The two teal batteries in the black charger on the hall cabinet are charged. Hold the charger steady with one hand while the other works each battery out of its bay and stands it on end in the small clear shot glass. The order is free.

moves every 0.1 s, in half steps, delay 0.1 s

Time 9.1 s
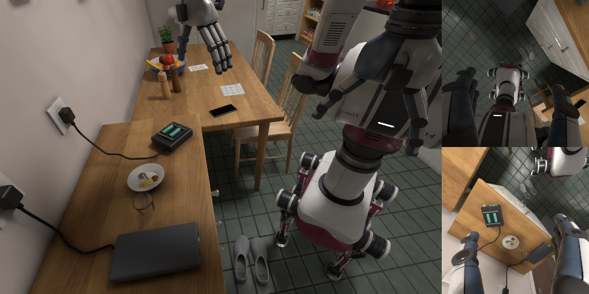C542 R482549393500600500582500442126t500425645i523574647m500574647r477574647e559501375 L558556325500600500418500558126t500576645i523426647m500426647r477426647e630516297

hold
R500502500
R500510502503500495500
R497522503505500487500e479498509
R494536507509500482500e467496517
R494548509513500474500e455496522
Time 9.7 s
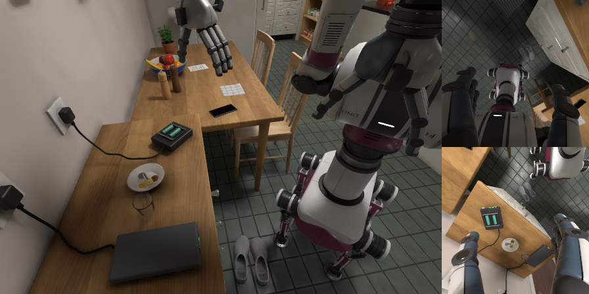C542 R482552393504600502582498442126t500425645i523574647m500574647r477574647e557501375 L558556325500600500418500558126t500576645i523426647m500426647r477426647e630516297

R493558511516498469500e442498527
R493566511519496465500e432500533
R491572510521492464500e424506539
R488572507523490466500e416510547
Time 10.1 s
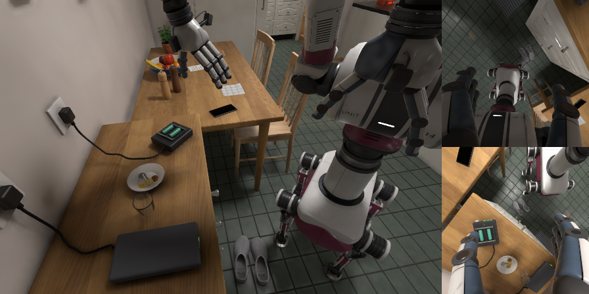C542 R481563395525596513581486443126t500425645i523574647m500574647r477574647e545500381 L558556325500600500418500558126t500576645i523426647m500426647r477426647e630515297

R484572504524486469500e413516553
R479568501521482474500e411522559
R474566498517480481500e410530564
R467562490513478491500e413536571
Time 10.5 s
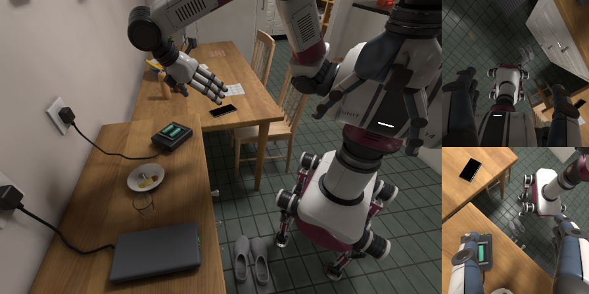C542 R478578397544584532582477448126t500425645i523574647m500574647r477574647e527504391 L558556325500600500418500558126t500576645i523426647m500426647r477426647e630516297

R461554484507478498500e418542575
R454546478501482506500e424548576
R448538477495488513500e430554575
R444530476491492520500e439556574
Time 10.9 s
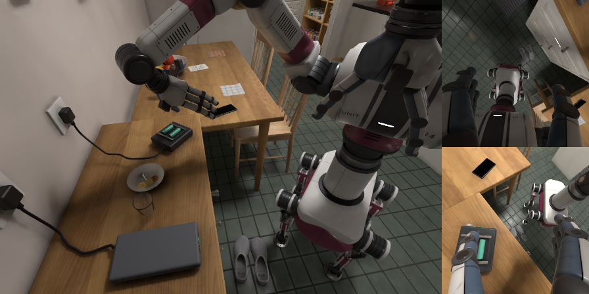C542 R470590394541580544588477459126t500425645i523574647m500574647r477574647e509513406 L558556325500600500418500558126t500576645i523426647m500426647r477426647e630515297

R441520479486498523500e449556574
R440510483483506527500e456558571
R440504492481512526500e463558567
R443498498482514524500e470556563
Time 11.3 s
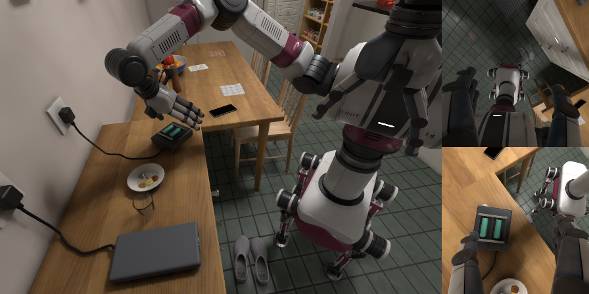C542 R457594390527589537592488461126t500425645i523574647m500574647r477574647e497525421 L558556325500600500418500558126t500576645i523426647m500426647r477426647e630516297

R448494504482516522500e478550556
R454492509485518519500e485540544
R462494511488518516500e489534534
R470496511491514512500e493528529
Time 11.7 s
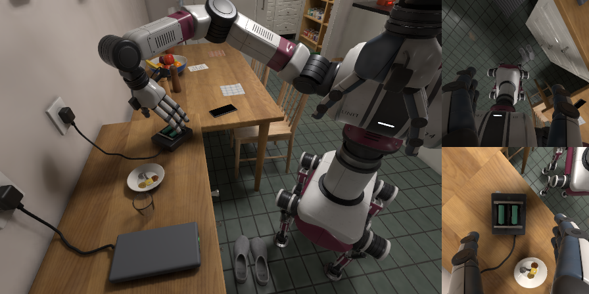C542 R446593390516596523587497452126t500425645i523574647m500574647r477574647e492535433 L558556325500600500418500558126t500576645i523426647m500426647r477426647e630515297

R482498508494508509500e495518519
R493498504e496508507
hold
hold
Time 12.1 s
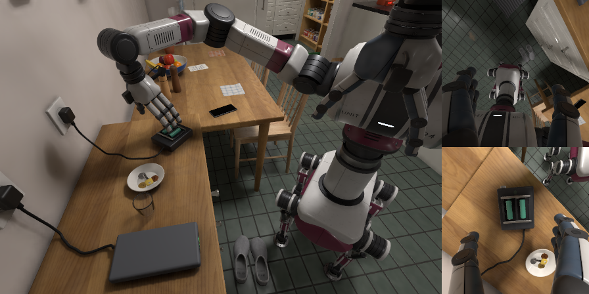C542 R441593392511598517584500445126t500425645i523574647m500574647r477574647e491540437 L558556325500600500418500558126t500576645i523426647m500426647r477426647e630516297

hold
hold
R508520510t500504500i500496500m500496500r500496500
R515544522498500501500t500505500i500495500m500495500r500495500
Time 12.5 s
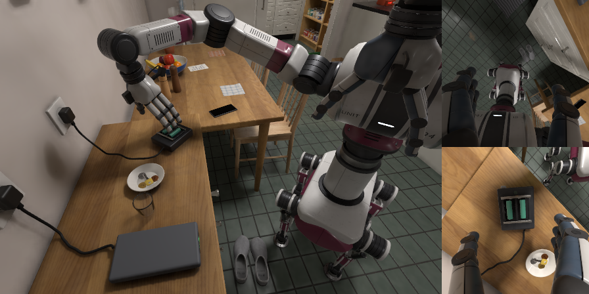C542 R441593392511598517584500446126t500425645i523574647m500574647r477574647e491540437 L558556325500600500418500558126t500576645i523426647m500426647r477426647e630516297

R521564534496502501500e495570569
R524572537495502503500t500502501i500499500m500499500r500499500e494596575
R520572528t500510502i500496501m500496501r500496501e496590557
R513562515t500502501i500499500m500499500r500499500e498564533
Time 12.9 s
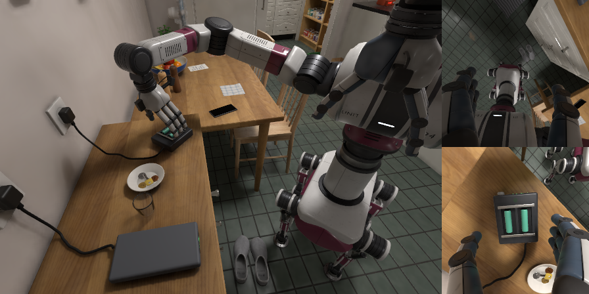C542 R445605398510598515583500445122t500429645i523569647m500569647r477569647e491552449 L558556325500600500418500558126t500576645i523426647m500426647r477426647e630516297

R504552507t500508502i500495501m500495501r500495501e498540516
R501542502t500496498i500502499m500502499r500502499e498524508
R500526500t500497498i500502499m500502499r500502499e499512504
Re500506502
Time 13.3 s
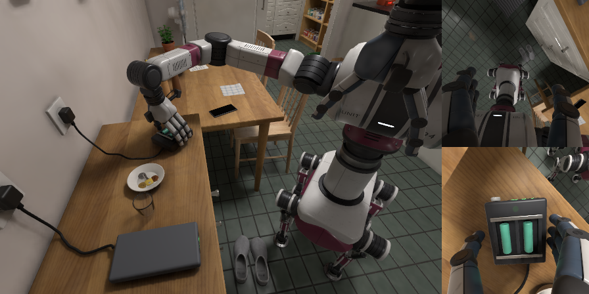C542 R447616400509598515583500445113t500435647i523566647m500566647r477566647e490562454 L558556325500600500418500558126t500576645i523426647m500426647r477426647e630516297

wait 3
Rt500506500i500495500m500495500r500495500
hold
Ri500495500m500495500r500495500
Ri500495500m500495500r500495500
Rt500501500i500495500m500495500r500495500
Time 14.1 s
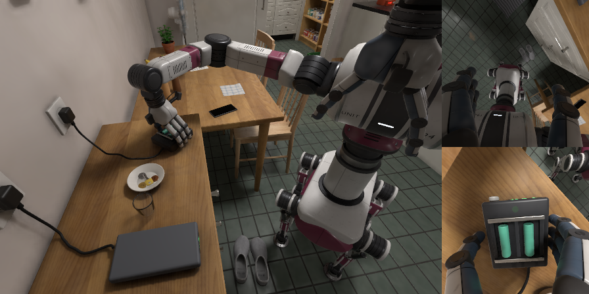C542 R447618400510598515583500445108t500437645i523562647m500562647r477562647e490563454 L558556325500600500418500558126t500576645i523426647m500426647r477426647e630516297

Rt500501500i500495500m500495500r500495500
Rt500503500i500499500m500499500r500499500
Rt500503500i500501500m500501500r500501500
Rt500504500
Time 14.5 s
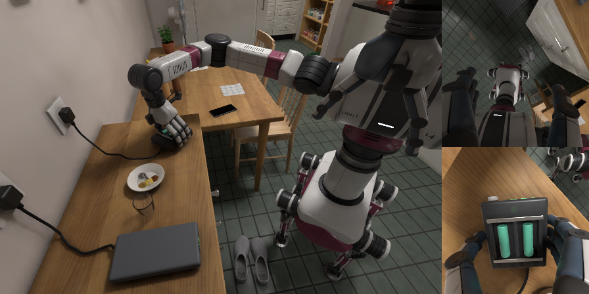C542 R447618400510598515583500445103t500439645i523560646m500560646r477560646e490563454 L558556325500600500418500558126t500576645i523426647m500426647r477426647e630516297

Rt500503500
Rt500503500
Rt500503500
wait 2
Rt500502500
hold
Rt500503501i500496501m500496501r500496501
Rt500509501i500493501m500493501r500493501
Rt500515501i500490501m500490501r500490501
hold
Rt500516500
R500500500
R500500498498502500500
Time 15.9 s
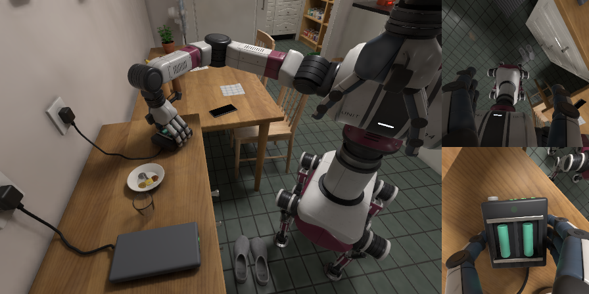C542 R447617400509598515583500445095t500445646i523558647m500558647r477558647e490563454 L558556325500600500418500558126t500576645i523426647m500426647r477426647e630516297

R503500495498506500500i500491501m500491501r500491501
R506500491500508500500e498504500
R509500490500510500500e497502497
R509500488500512500500e497500497
